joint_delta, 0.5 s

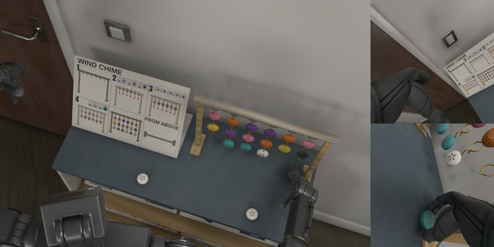R joints 10 66 -24 70 90 -31 -58, 491 -555 777, 17 -30 -94, 87 49 0, 44, tips 13 11 105, 20 67 105, 6 67 106, -8 34 55, -17 33 50. L joints -9 124 33 107 108 -66 36, 478 308 1237, 0 0 -100, -100 0 0, 81, tips 13 10 103, 18 -89 104, 3 -90 105, -11 -90 102, -24 -88 86. Torso joints 722. Base. Camera -169 -264 2455, 44 7 -90, 15 -99 0

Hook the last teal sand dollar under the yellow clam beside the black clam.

R506491499489501498490476t501516498i499489499m499489498r500500498l500500498 L499501500499500500500500 B500500500
